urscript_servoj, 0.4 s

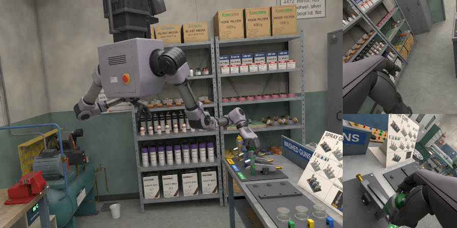R joints 26 0 59 -33 -102 115, 495 -374 145, 0 0 -100, -45 -89 0, 45, tips 15 16 125, 23 76 125, 5 76 126, -12 43 56, -28 40 51. L joints -15 48 137 28 -76 34, 401 362 323, 0 0 -100, -100 0 0, 96, tips 15 12 123, 26 -105 124, 5 -106 125, -16 -106 122, -40 -102 103. Torso joints 694. Base. Camera -932 -1012 583, 76 64 -13, 64 -77 -8
servoj([0.4620, 0.0004, 1.0263, -0.5759, -1.7776, 2.0058]) # right
rq_move(135) # right
set_thumb([0.015, 0.016, 0.125]) # right
set_index([0.023, 0.076, 0.125]) # right
set_middle([0.005, 0.076, 0.126]) # right
set_ring([-0.012, 0.043, 0.056]) # right
set_little([-0.028, 0.040, 0.051]) # right
servoj([-0.2681, 0.8317, 2.3937, 0.4838, -1.3320, 0.5915]) # left
rq_move(0) # left
set_thumb([0.015, 0.012, 0.123]) # left
set_index([0.026, -0.105, 0.124]) # left
set_middle([0.005, -0.106, 0.125]) # left
set_ring([-0.016, -0.106, 0.122]) # left
set_little([-0.040, -0.102, 0.103]) # left
set_torso([0.694])
set_base([0.000, 0.000, 0.0000])

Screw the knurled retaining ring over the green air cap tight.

servoj([0.1816, 0.0234, 1.4251, -0.5804, -1.3572, 1.2150]) # right
rq_move(129) # right
set_thumb([0.015, 0.015, 0.125]) # right
set_index([0.023, 0.077, 0.125]) # right
set_middle([0.005, 0.078, 0.126]) # right
set_ring([-0.012, 0.041, 0.060]) # right
set_little([-0.028, 0.039, 0.055]) # right
servoj([-0.2677, 0.8294, 2.3938, 0.4823, -1.3326, 0.5902]) # left
